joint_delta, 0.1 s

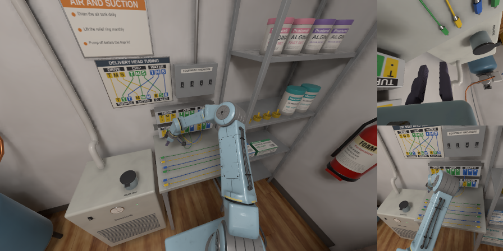R joints 25 53 47 94 -30 36 -55, 648 123 133, 18 44 -88, -92 40 1, 22. Torso joints 532. Camera 24 159 735, 77 -23 -59, -29 -96 0

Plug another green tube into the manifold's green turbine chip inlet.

R519600549487458525347500
